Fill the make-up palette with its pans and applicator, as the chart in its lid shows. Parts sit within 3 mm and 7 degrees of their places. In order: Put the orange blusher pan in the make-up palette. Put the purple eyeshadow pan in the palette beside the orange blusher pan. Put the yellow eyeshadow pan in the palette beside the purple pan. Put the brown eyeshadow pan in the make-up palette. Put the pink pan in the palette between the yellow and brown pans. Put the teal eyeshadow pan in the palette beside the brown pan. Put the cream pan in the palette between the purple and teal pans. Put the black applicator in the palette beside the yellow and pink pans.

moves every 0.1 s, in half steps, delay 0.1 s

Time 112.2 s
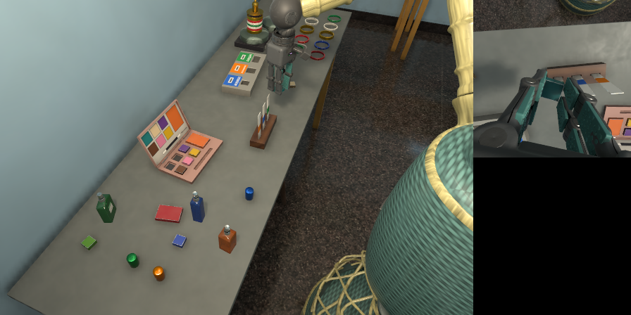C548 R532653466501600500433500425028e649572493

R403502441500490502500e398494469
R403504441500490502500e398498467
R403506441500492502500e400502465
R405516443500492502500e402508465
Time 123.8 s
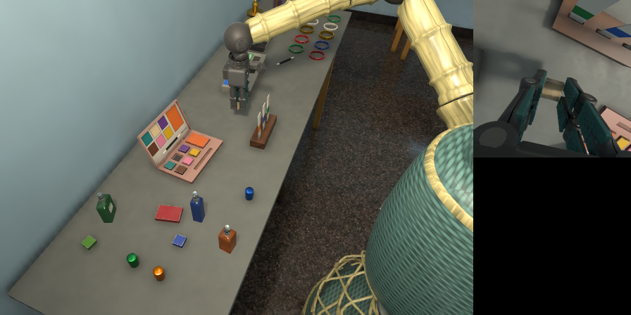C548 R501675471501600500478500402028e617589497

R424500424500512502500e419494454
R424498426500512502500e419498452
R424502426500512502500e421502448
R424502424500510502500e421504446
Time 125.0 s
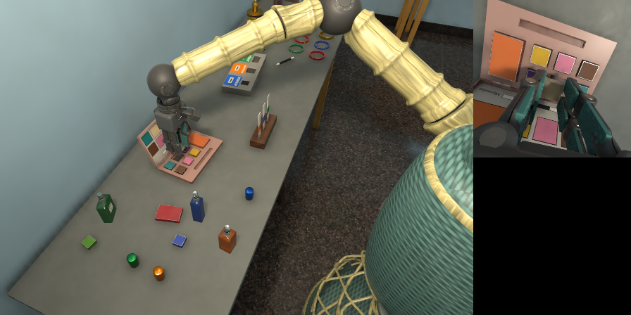C548 R454681425501600500456500410028e565595460

R496518498
hold
hold
hold
hold
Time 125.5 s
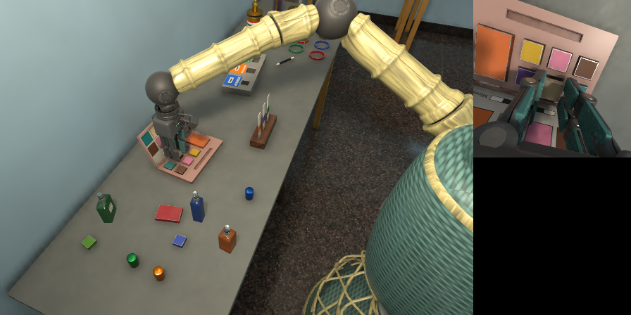C548 R454683425500600500456500410028e564596460

hold
R502500502
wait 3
R500500500
R500506500
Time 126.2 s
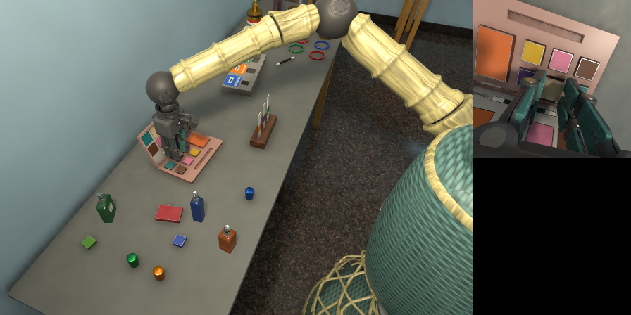C548 R454683425500600500456500410028e564596460

R500510500
R500512500
R498510500
R498510500
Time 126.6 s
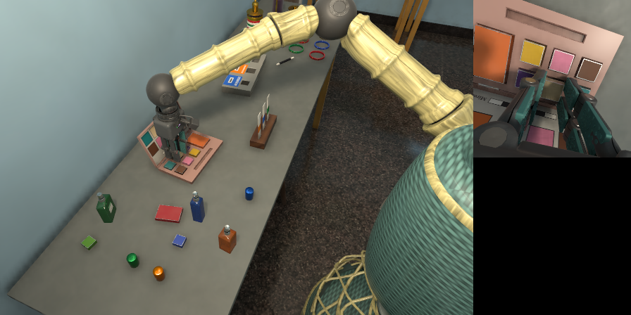C548 R454685425500600500456500410028e564596460

R500510498
R502510498
R500510500
R500506500
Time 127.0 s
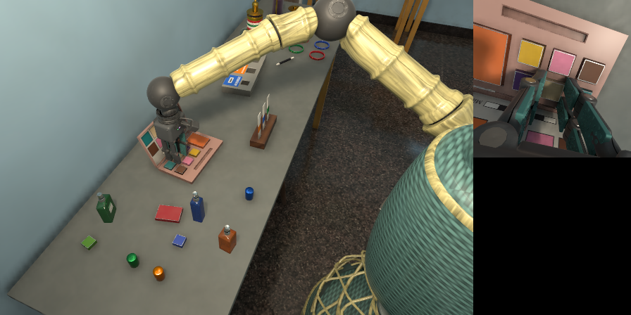C548 R454687425500600500456500410028e564597460

R500506500
hold
hold
R500500500500500500500
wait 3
R500500500500500500510
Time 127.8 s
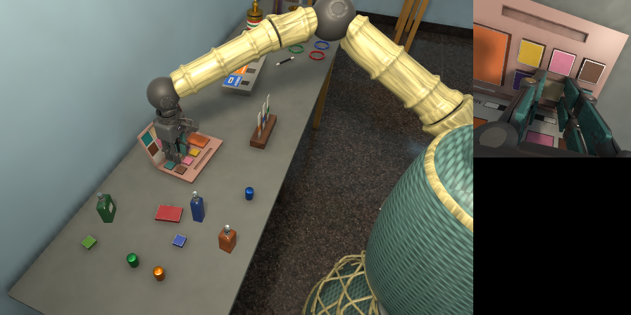C548 R454687425500600501456501410028e563597460

R500500500500500500503
R500492500
R500478500
R505458510498498500500
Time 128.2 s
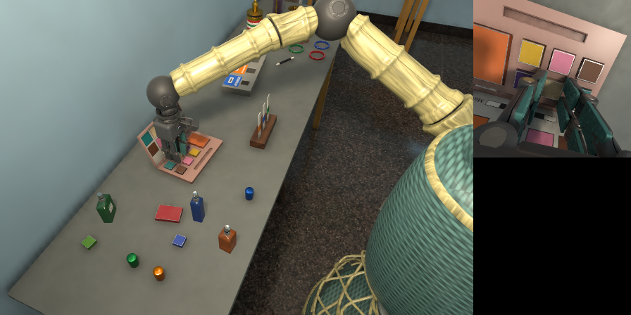C548 R454685425500600501456501410031e564596460

R520440529498494500500e533474522
R539444552500488500500e548476541
R554468575500484500500e561482559
R561488587500482500497e566492567
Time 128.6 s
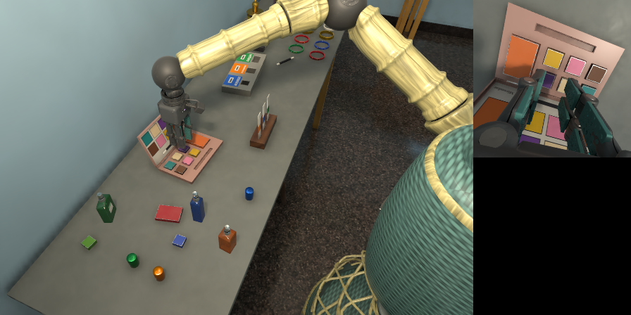C548 R461675436500600500463500407031e574591468

R563498591500480498500e568498567
R563500591500478498500e568502565
R563500591500480498500e569502562
R565500591500480498500e571504558
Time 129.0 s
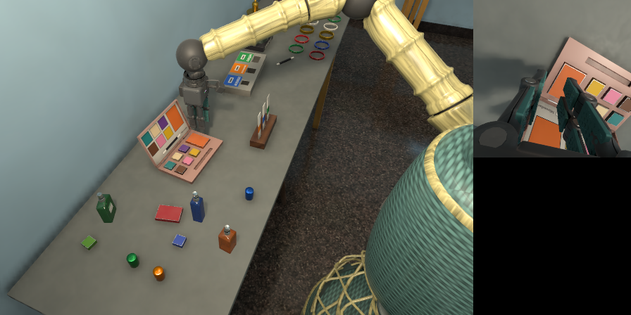C548 R475675455500600500477500403028e589591482

R563500591500480498500e571508554
R563498591500480500500e573510552
R563498589500480500500e573510548
R563498589500480498500e571512546
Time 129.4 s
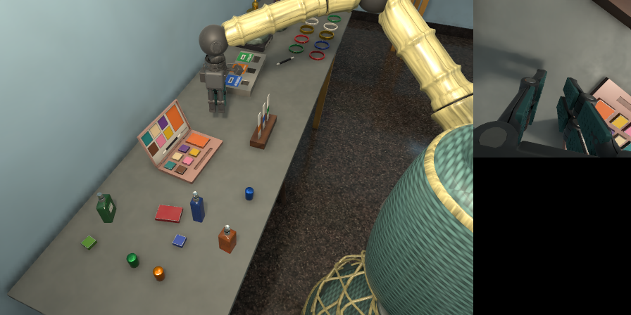C548 R487675472499600500490500400028e601592491

R563498589500480498500e570514542
R563500591500480500500e570516540
R563500589500480500500e570516536
R563498591500480498500e568516532
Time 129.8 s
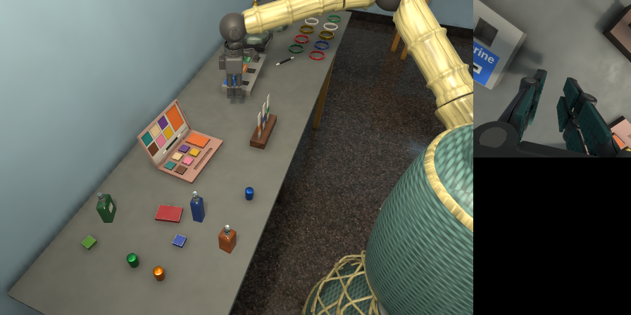C548 R502675494499600499507499400028e620596502

R563500591502480498500e566518529
R563500589502480500500e566520527
R563500589500480500500e565520525
R563498591500480500500e559520523
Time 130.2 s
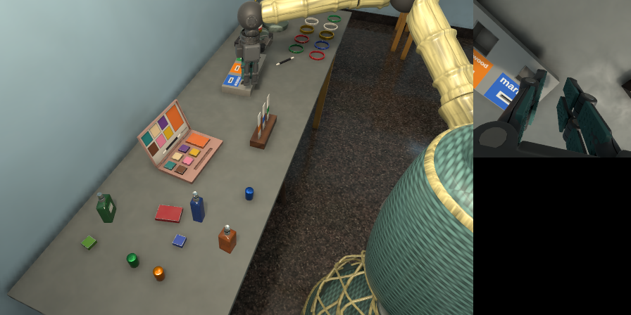C548 R516675514500600500522500403028e635601508

R563498591500480498500e557518519
R563500589500480498500e555520517
R561500589502480500500e553522515
R563500589502480500500e551522513
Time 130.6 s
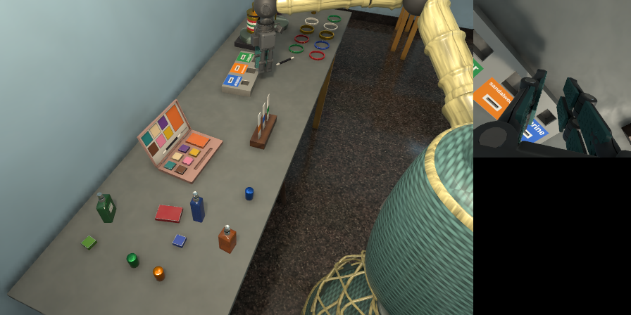C548 R528675531500600499535499406028e644604511

R563498589500480500500e547520512
R561498589500480500500e543520510
R563500589502480498500e539522510
R561506585502480498500
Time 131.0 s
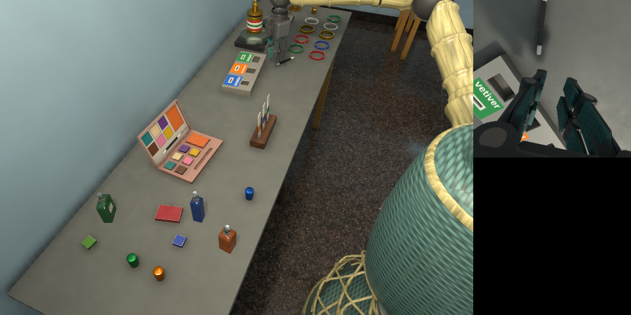C548 R544675553500600500551500414028e657610515

R554518577500482500500
R543528562502486500500
R524532535
R509526514502498500500
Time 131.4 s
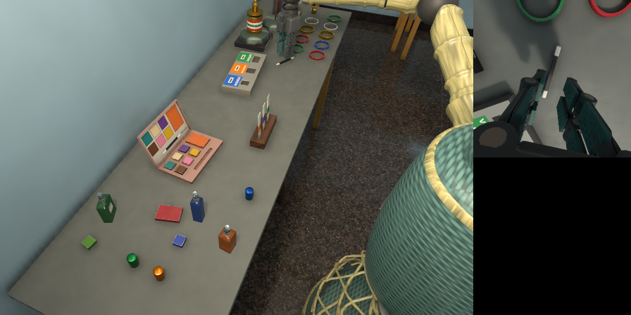C548 R553680566500600500559500419028e661614516

R500514502
hold
hold
hold
R500498498
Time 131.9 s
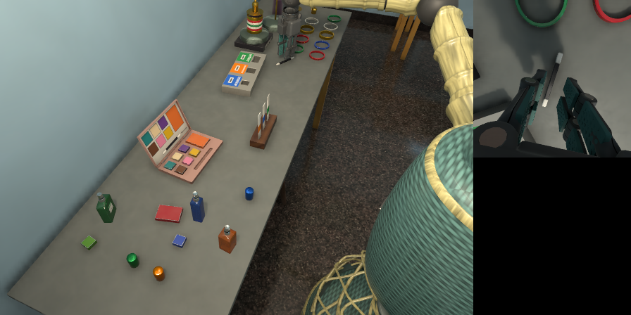C548 R553682567500600500559500419028e661614516

hold
R500498496
hold
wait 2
R500514502500498500500e498512504
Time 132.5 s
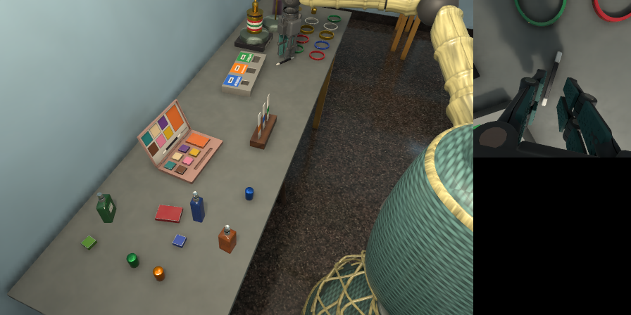C548 R553682566500600500559500419028e661614516

R500530504e498520506
R500536504
R498528502
R498516498
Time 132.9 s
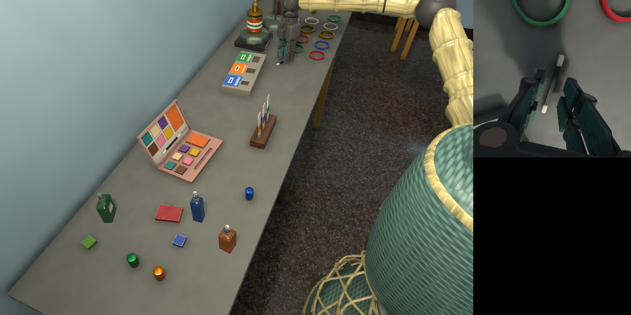C548 R553688567500600500560500420028e661618517

R500506498
hold
hold
R498498498500500500479
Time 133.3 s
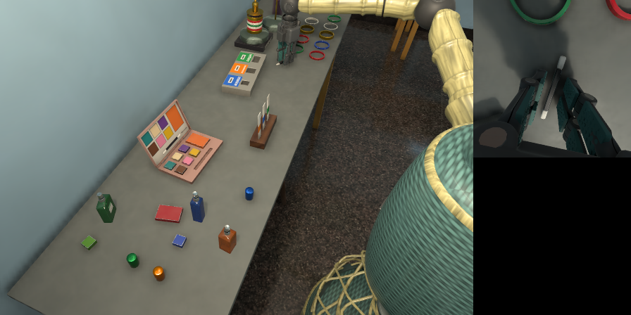C548 R553690567500600500560500420028e661618517

hold
hold
hold
R500494498
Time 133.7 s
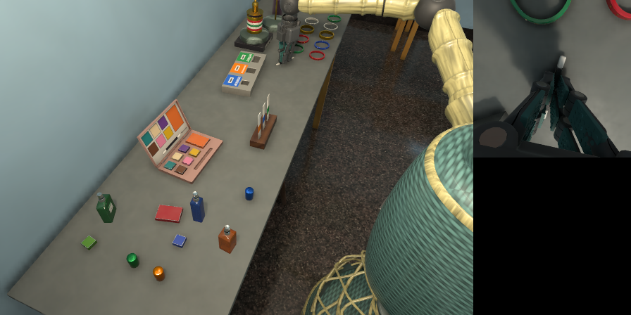C548 R553690567500600500560500420008e661618517

R500478498
R498456496500498500497
R491436482500498500504e498478494
R480430463500498500500e494474492
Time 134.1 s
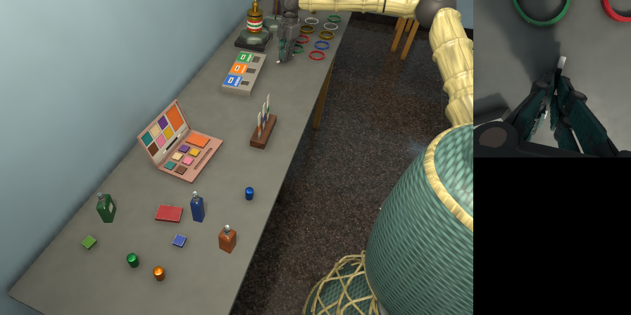C548 R553684567500600500561500420008e661615516

R465448436500494498500e489474491
R455476416500492498500e482480493
R449494407500492500500e476484495
R449498405498492500500e474482493
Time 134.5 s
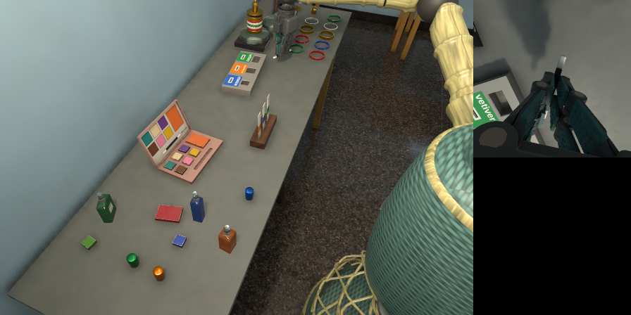C548 R545675552500600501564500423008e658610515

R449498405498492500500e470484494
R449500405498490500500e468488494
R449500405498490500500e464486492
R449500407500492500500e460488492
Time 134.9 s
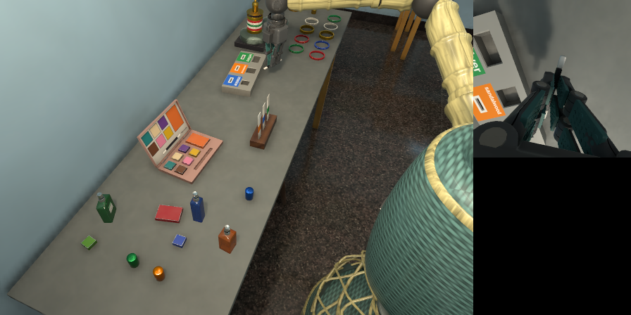C548 R534675532500600500569500428008e650606513

R449500405500492500500
R449500405498492500500
R449498407498492500500e451484487
R449500407500490500500e449488487
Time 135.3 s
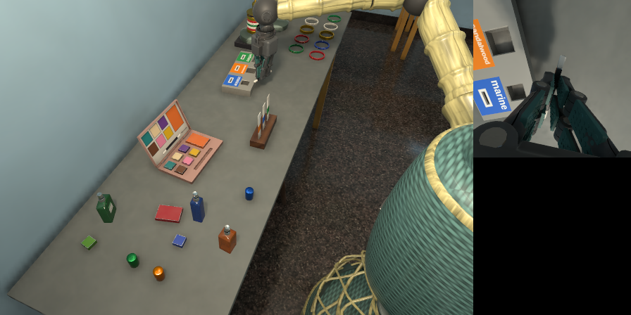C548 R524675514501600500573500431008e643603511

R449502407500490500500e445490485
R449500405498492502500e443486481
R449498405498492502500e443486479
R449498405500492500500e441488477
